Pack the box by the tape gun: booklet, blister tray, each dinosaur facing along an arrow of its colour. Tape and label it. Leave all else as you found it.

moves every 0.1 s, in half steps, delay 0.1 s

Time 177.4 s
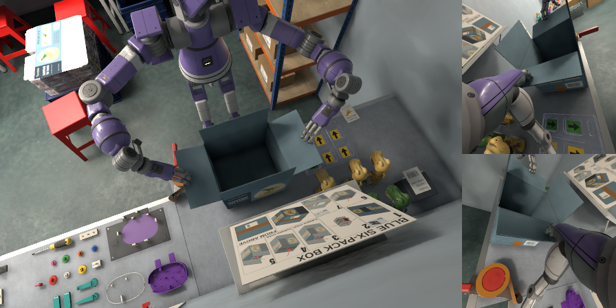C569 R417758322501600500598499480096t515464606i521629607m505632607r487630605e355703387 L571758373499600499567501574096t515537606i521370607m505368607r486370605e568728456

R491542496m498496502r499497502 L511542502m498504502
R497514498r500498500 L501514498r501501501
R504488501m499496503r500501499 L494486498m499505503r501498498
R512460503m499496503r501503498 L488460497r501497497
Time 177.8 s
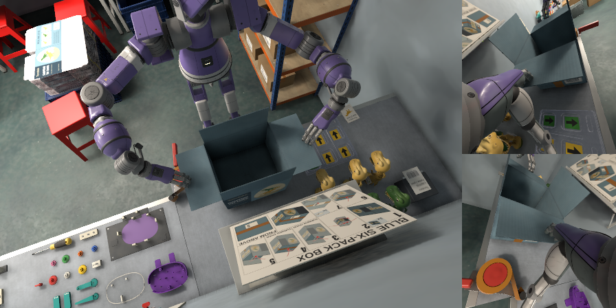C569 R415764322501600500598499480096t515464606i521630607m504632607r486626607e355706387 L572764374499600499567501574096t515537606i521370607m503369607r486373607e568731457

R522432507m500496502r501504498 L480432494r501497498
R529410510 L471410490r501498499
R535394512m501499501e509458494 L463392487m501501501
R544388513e516454491 L457386486m501500501
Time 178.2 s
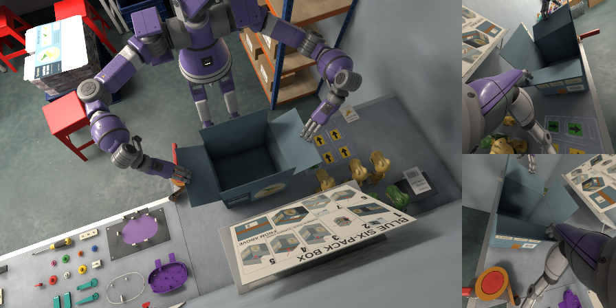C569 R420748323500600500598500479096t515464606i521630607m503628609r487630605e355701387 L567748372500600499567500574096t515537606i521370607m503372609r487369605e569727455

R557382516m500502499e524452485 L448382484500502500500m501498499
R575402517e538458475 L436404488502508501500
R609426517m500502499e559460465 L413426493502518501500m500498499e488474456
R636456516501500503500 L397456499500526500500
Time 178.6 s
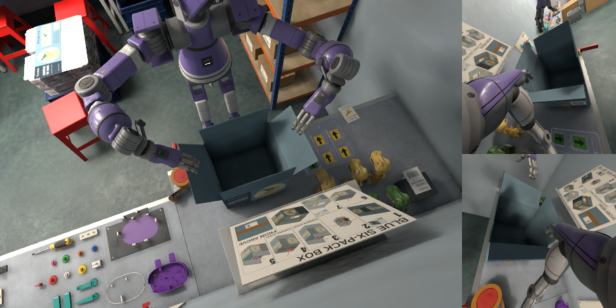C569 R435725327500600500598500479096t515464606i521630607m504629609r487631605e361691383 L554725369500600500570500571096t515537606i521370607m504371609r488369605e568719445

R656470515499500504500 L384472502500532500500
R665482516499500504500e620470457 L378482503502534501500e480496458
R660484516501500503500e626470469 L380484504501534503500e481488461
R645486517501500503500e623476481 L390486506499530502500e476492460
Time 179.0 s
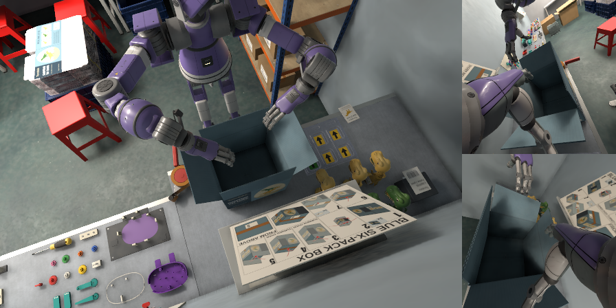C569 R469719330496600501598504479096t515464606i521630607m504630609r487631605e383684374 L529719370501600500585499553096t515537606i521370607m504370609r488369605e564717436

R608488514e597484492 L418488503499522502500
R565494507e559492498 L450494503501514503500
R528498502 L478496500
L496500499500502500500
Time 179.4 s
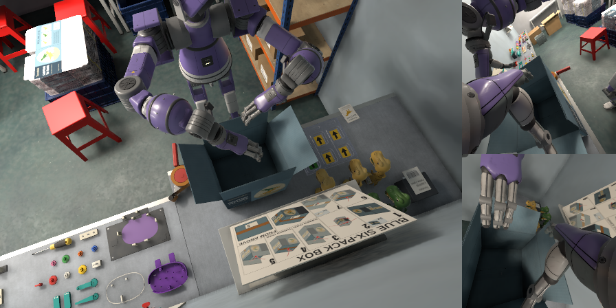C569 R489716333495600501598505479096t515464606i521630607m504630609r487631605e404680372 L513717371500600500592500540096t515537606i521370607m504370609r488369605e559715429

hold
R498500499
hold
hold
R499500497
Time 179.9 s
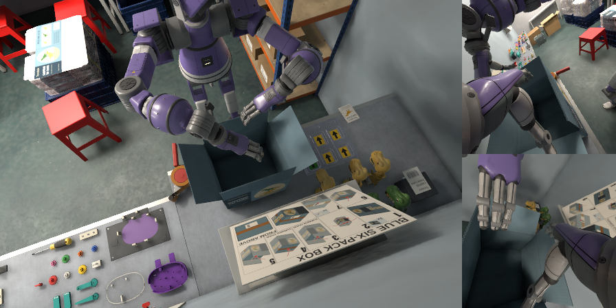C569 R489717333495600501598505479096t515464606i521630607m504630609r487631605e404680371 L513717371500600500592500539096t515537606i521370607m504370609r488369605e559715428

hold
hold
R499530497 L500504500
R501564496 L500508500
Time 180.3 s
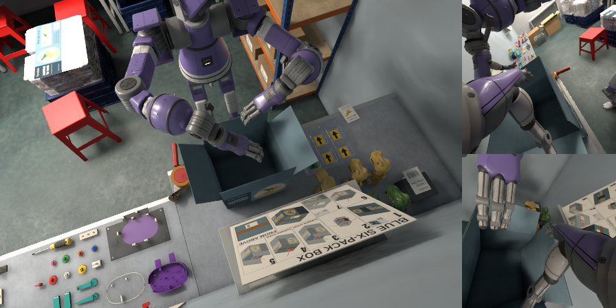C569 R489717333495600501598505479096t515464606i521630607m504630609r487631605e404680371 L513717371500600500592500539096t515537606i521370607m504370609r488369605e559715428

R503608492 L501514498
R503640488e498564489 L501516498
R503664488e504574491 L500518500
R505656489e511576495 L499518502
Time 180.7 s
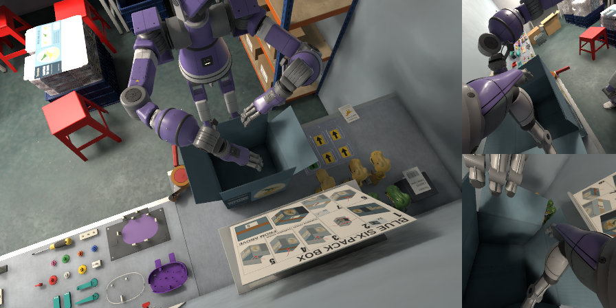C569 R489743331495600501598505479096t515464606i521630607m504630609r487631605e403691369 L513720370500600500592500539096t515537606i521370607m504370609r488369605e559717429

R505640489e520574499 L499526504
R507612483e527564503 L499538504
R507566476e531542504 L498552506
R508528474e532522502 L499562509
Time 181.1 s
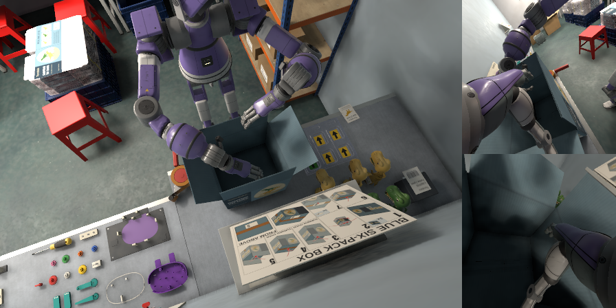C569 R491771327495600501598505479096t515464606i521630607m504630609r487631605e408707369 L513727371500600500592500539096t515537606i521370607m504370609r488369605e560720432

R508506477e528510502 L497554515
R506502484e521506502 L492540523
R502498489e512502501 L487522534
Re506500499 L484508545
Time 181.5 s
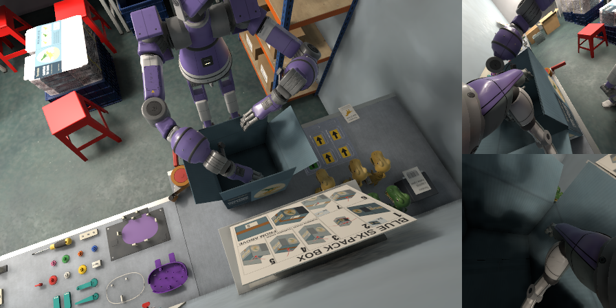C569 R492772323495600501598505479096t515464606i521630607m504630609r487631605e413710370 L512737375500600500592500539096t515537606i521370607m504370609r488369605e561727438

L482506555
R500500500 L481512562
L479522563
L479530563
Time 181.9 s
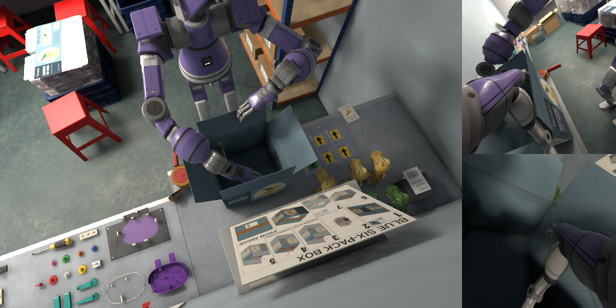C569 R492772323495600501598505479096t515464606i521630607m504630609r489630605e414710370 L508739387500600499592500540096t515537606i517369606m504370609r488369605e565729446

Rr497501499 L480542559i505502502
L482550553
L484558545i506503503
Rr496501499 L488564540i506503503
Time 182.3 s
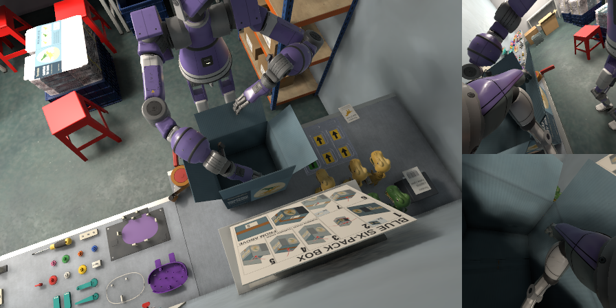C569 R492772323496600501598504480096t515464606i521630607m504630609r489630605e414710370 L504748399500600499592501540096t515537606i518369605m504370609r488369605e568731458

L486566539i506503503
Rr496502499 L487566537i506504503
Rr496502499 L491550528m501500500
L493532517
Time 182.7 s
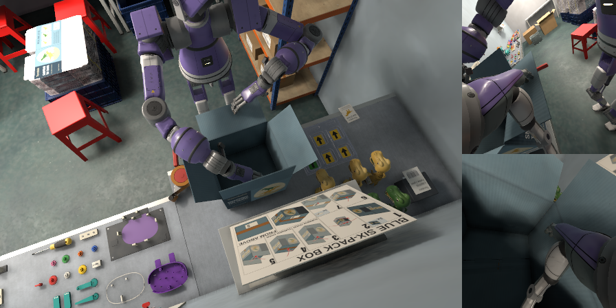C569 R492773323495600501598505480096t515464606i521630607m504630609r488631605e414710370 L501761407499600500592501540096t515537606i524371607m503369608r488369605e568733469

L499506502
L505482489i500501501m502502501
L512454472i499500500
R502500501 L515430460m501502501
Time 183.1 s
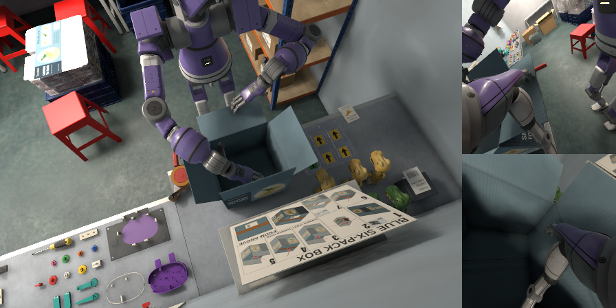C569 R492772322495600501598505479096t515464606i521630607m504630609r486631604e414710370 L501760407500600500592500539096t515537606i525371608m504369608r488369605e568733470

R498500506r500501499 L518410452i498500500m499500500
R496500514 L518398452i497500500m499500500
R492500519r502499500 L515392452i497500500
R493500522r502499501 L513392456
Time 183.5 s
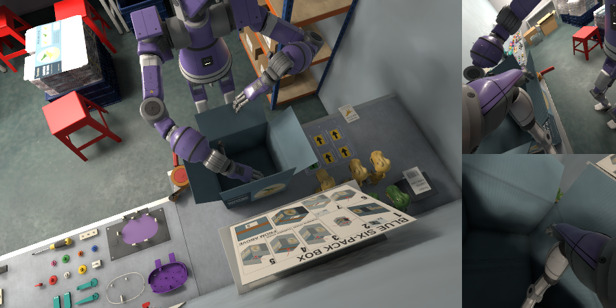C569 R492772324495600501598505479096t515464606i521630607m504630609r485632603e412710370 L505740397500600500592500539096t515537606i522371608m504370608r488369605e568730456

R494500520 L511414466i499499499
R496502514 L508444477
L505472489
R499500502
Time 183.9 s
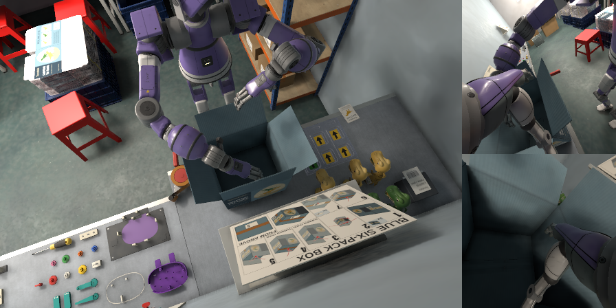C569 R491772328495600501598505479096t515464606i521630607m504630609r487631604e408709369 L507723390500600500592500539096t515537606i521370607m504370608r488369605e565722442

L500500500
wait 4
L498500499
hold
hold
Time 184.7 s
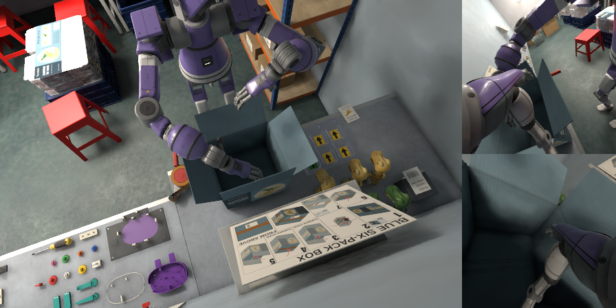C569 R490772328495600501598505479096t515464606i521630607m504630609r487631604e408709369 L507723390500600500592500539096t515537606i521370607m504370608r488369605e565721441

hold
R500488500
R499472502
R498450503
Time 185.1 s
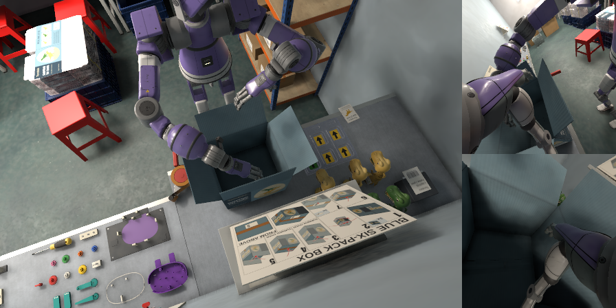C569 R490771328495600501598505479096t515464606i521630607m504630609r487631604e407708369 L507723390500600500592500539096t515537606i521370607m504370608r488369605e565721441

R499432504
R499412504e492448497
R499396502e496440499
R500386500e502442501
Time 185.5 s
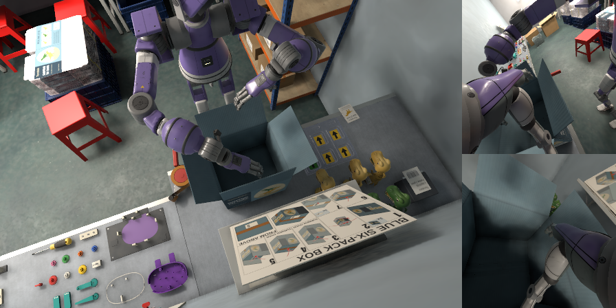C569 R490754329495600501598505479096t515464606i521630607m504630609r487631604e405700369 L507723390500600500592500539096t515537606i521370607m504370608r488369605e565721441

R501380498e507442504
R499384497e513446506 L503500499
R498380496e513444509 L506500502
R482400498500502500500 L522498507
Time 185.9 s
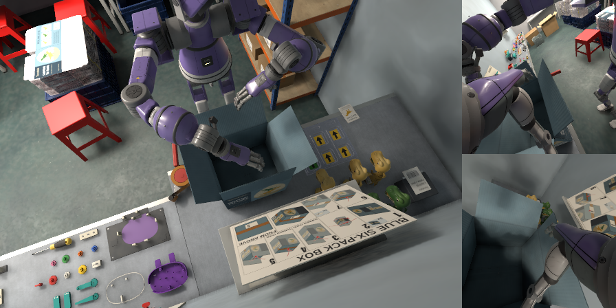C569 R490728328495600501598505479096t515464606i521630607m504630609r487631604e406688370 L507723390500600500592500539096t515537606i521370607m504370608r488369605e565721441

R465416498498506499500 L543496512
R439438498497508498500 L569492519498500499500
R417460498497510498500 L592490528497502498500
R405474499495514497500e407490517 L607490531
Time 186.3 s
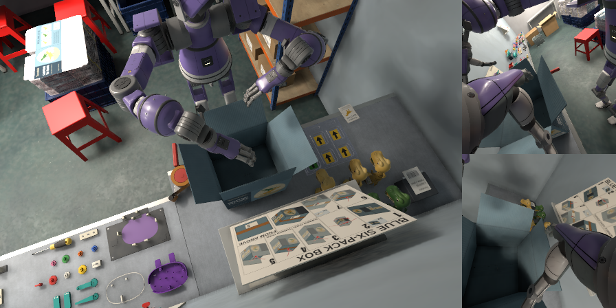C569 R480711328497600499597503474096t515464606i521630607m504630609r487631604e400679372 L519722393501600499592500539096t515537606i521370607m504370608r488369605e569720448

R399480500495514497500e401492525 L611496531498502499500
R392480500495514497500e400498532 L611510531
R386484498496514495500e402508535 L611526528501502498500
R385478500496516495500e407512542 L608536526501502498500
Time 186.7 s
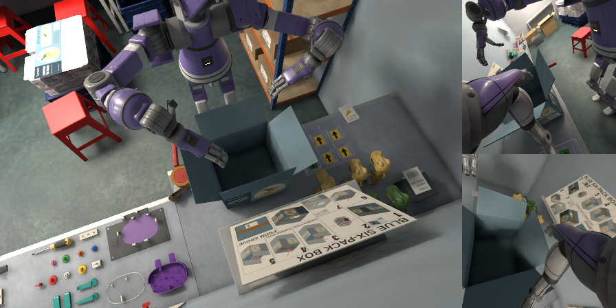C569 R457707328499600495593499464096t515464606i521630607m504630609r487631604e379678377 L543723400500600497593501538096t515537606i521370607m504370608r488369605e574717464

R381478498495516497500e414512546 L606548525
R387480499495514497500e426512547 L595558523503502499500
R392482500495514497500e433514547 L588568520
R409482499495514497500 L563580513
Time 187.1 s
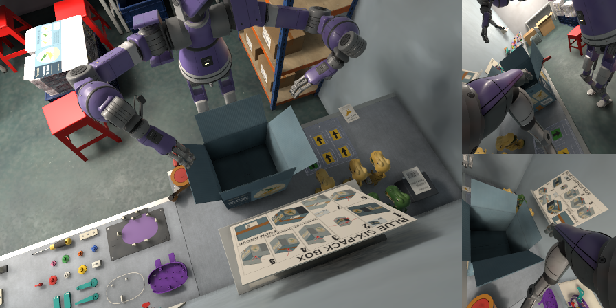C569 R432702327503599490588493454096t515464606i521630607m504630609r487631604e359681387 L565733406500600498593501536096t515537606i521370607m504370608r488369605e575715475

R422488498497512498500 L542598509501502498500
R435484500497508498500 L521608504501502498500
R443490498498508499500 L506622502
R448492499498508499500 L500620500501500498500
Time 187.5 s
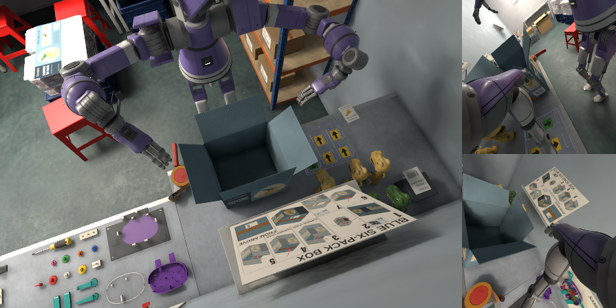C569 R415699327504599487584489447096t515464606i521630607m504630609r487631604e349684395 L573756407500600499594501535096t515537606i521370607m504370608r488369605e574719480

R448492499498506499500 L498620499e488536499
R450492500498506499500 L498620499e486542493
R450490500497508498500 L500620500500502500500e483550486
R452494499498508499500 L500612500e481550482
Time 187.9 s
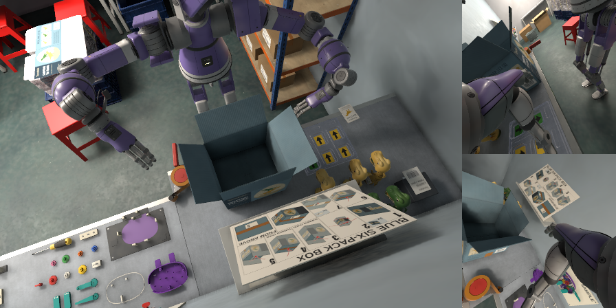C569 R404697327505599485581487443096t515464606i521630607m504630609r487631604e345686400 L573783407500600499594500535096t515537606i521370607m504370608r488369605e571727480

R458492498498506499500 L499594497e481542482
R469492499 L498572499501500498500e486532486
R481498499500502500500 L500548500
R490498501 L500522500
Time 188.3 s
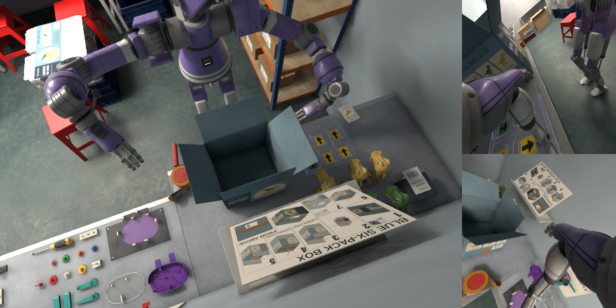C569 R396696327505599484579486440096t515464606i521630607m504630609r487631604e342688403 L573801407500600500594500534096t515537606i521370607m504370608r488369605e567737476

hold
hold
L500500500
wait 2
B500501500
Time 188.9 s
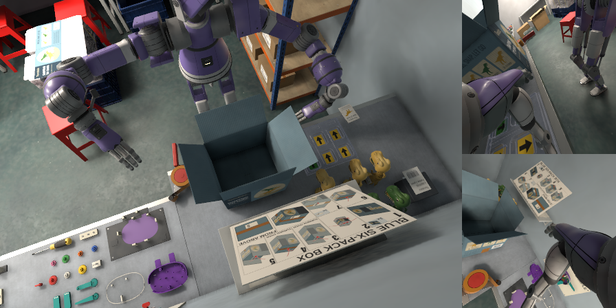C569 R395695327505599484578486439096t515464606i521630607m504630609r487631604e342688403 L573803407500600500594500534096t515537606i521370607m504370608r488369605e567738475

B501504500
B503509501
B504514501
B505519501
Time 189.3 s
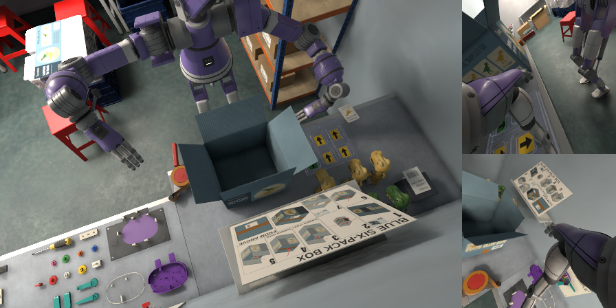C569 R397696327505599484578486440096t515464606i521630607m504630609r487631604e344688403 L576803408501600500594499535096t515537606i521370607m504370608r488369605e568738476

B507523502
B508526502
B508529502
B509532502
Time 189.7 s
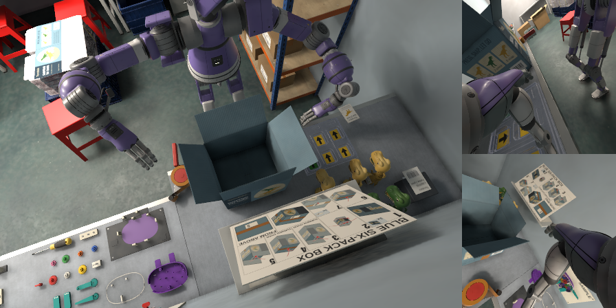C569 R409695327505599484579486440096t515464606i521630607m504630609r487631604e354688403 L587803408500600500594500535096t515537606i521370607m504370608r488369605e578738476

B510535503
B510536503
B510537503
B510537503
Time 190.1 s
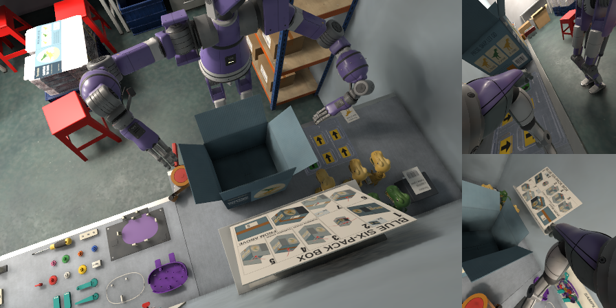C569 R426695327505599484579486441096t515464606i521630607m504630609r487631604e370688402 L604803410500600500593500536096t515537606i521370607m504370608r488369605e594738478

B510536503
B510535503
B509533502
B508531502
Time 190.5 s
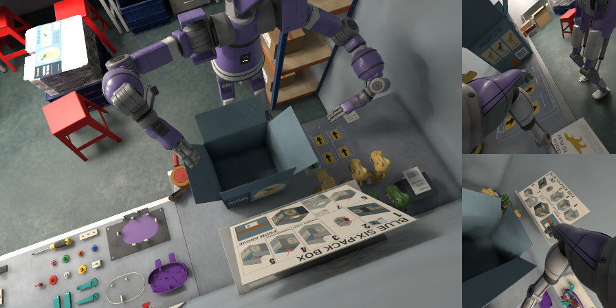C569 R445695327505599484580486441096t515464606i521630607m504630609r487631604e387688402 L621803412500600500593500537096t515537606i521370607m504370608r488369605e610738479

B508529502
B508526502
B506522502
B505517502
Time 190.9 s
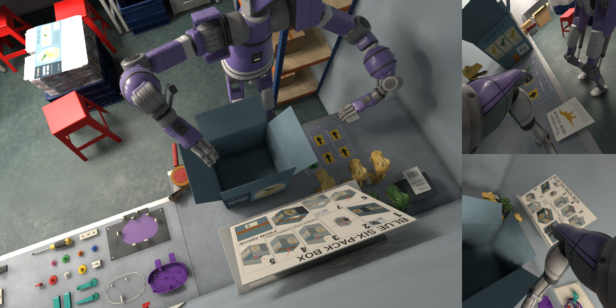C569 R458695327505599484580486442096t515464606i521630607m504630609r487631604e401688402 L634803413500600500593500537096t515537606i521370607m504370608r488369605e624738481

B504513501
B502509500
hold
hold
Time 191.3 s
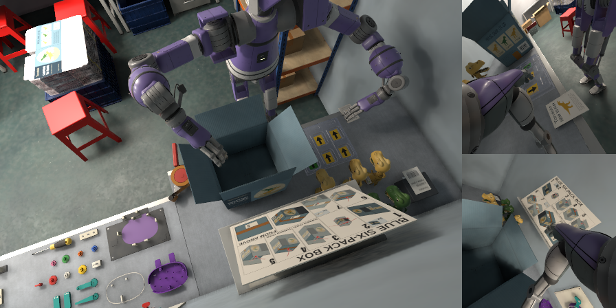C569 R464695327505599484580486442096t515464606i521630607m504630609r487631604e408688402 L639803413500600500593500537096t515537606i521370607m504370608r488369605e630738481

hold
hold
hold
hold
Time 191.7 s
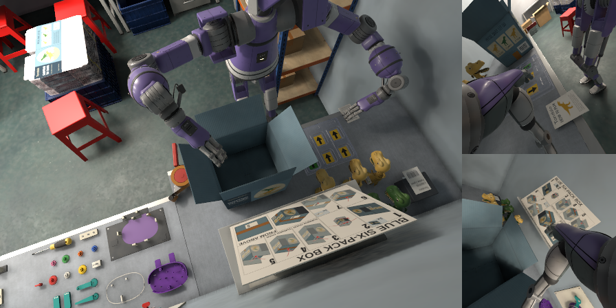C569 R463695327505599484580486442096t515464606i521630607m504630609r487631604e408688402 L639803413500600500593500537096t515537606i521370607m504370608r488369605e630738481

hold
hold
L497498508t500498502i500502502m500501502r500502502
L496496517498498499500t500493506i500507506m500507506r500508506
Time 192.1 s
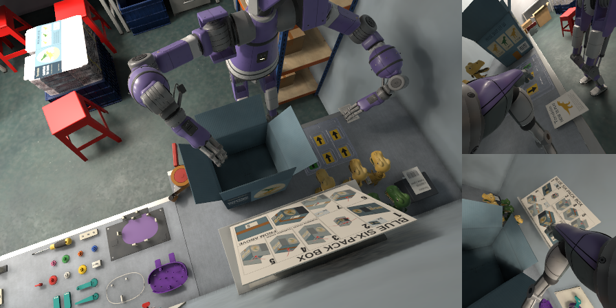C569 R463695327505599484580486442096t515464606i521630607m504630609r487631604e408688402 L639803414500600500593500537096t515537606i521370607m504370608r488369605e630738481

L495496526t500488510i500512510m500512510r500512510
L493498529t500489508i500512509m500513509r500512509
L494502527502498501500t500492506i500512509m500513509r500512508
L496504521t500495503i500512508m500512508r500512508
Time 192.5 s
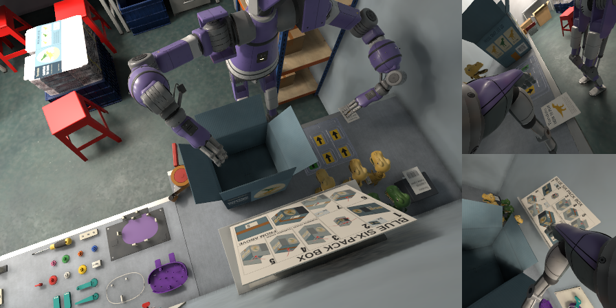C569 R463695328505599484580486442096t515464606i521630607m504630609r487631604e408688402 L638802419501600499592499538096t515525616i521382617m504383619r488382615e631736488

L498504513t500496502i500512507m500512505r500511506
Lt500496502i500515505m500513503r500512503
Lt500495503i500513503m500512501r500513501
Lt500492504i500507500m500505500r500505500
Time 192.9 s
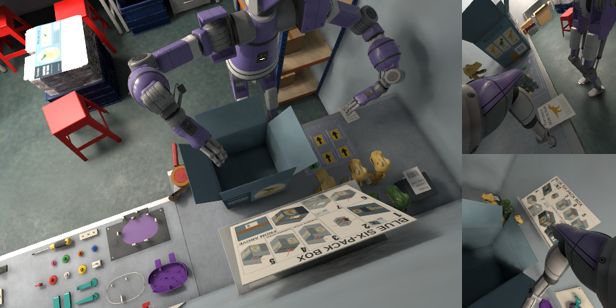C569 R463695328505599484580486442096t515464606i521630607m504630609r487631604e408688402 L637803422501600500592500539096t515519619i521399625m504398625r488397621e631734491

Lt500492504i500503500m500504500r500505500
Lt500488503
Lt500489502
Lt500494501i500501500m500501500
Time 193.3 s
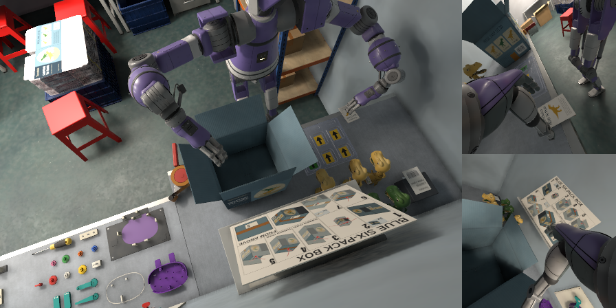C569 R463695327505599484580486442096t515464606i521630607m504630609r487631604e408688402 L637803422500600500592500539089t515507624i521404626m504404625r488404621e631734490

Lt500494502i500506500m500504500
L497510501t500498500i501500500m500501500
L497524501t500487501i500504501m500503500
L494542501t500478500i500508501m500504500
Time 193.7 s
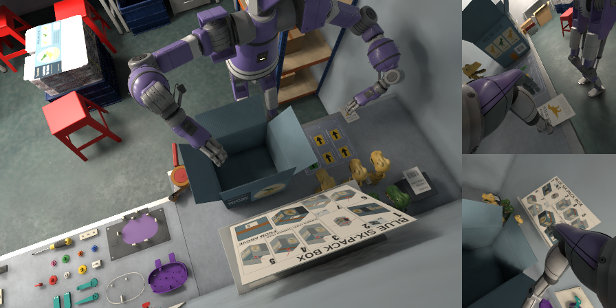C569 R463695328505599484580486442096t515464606i521630607m504630609r487631604e408688402 L637804422500600500592500539079t515501625i521407626m504406626r488404621e631735490

L493552500500502500500t500503499i500498500m500498500
L493552500i500495499m500497500
L496546499
L497536501500500500500
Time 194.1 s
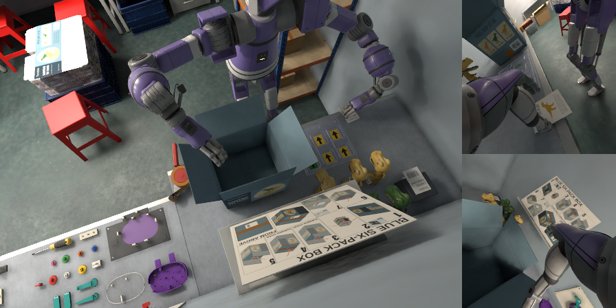C569 R463695327505599484580486442096t515464606i521630607m504630609r487631604e408688402 L636815422500600500592500538078t515499625i521406626m504405626r488404621e628741488

L500522500
L500514500
L500510500
L500506500
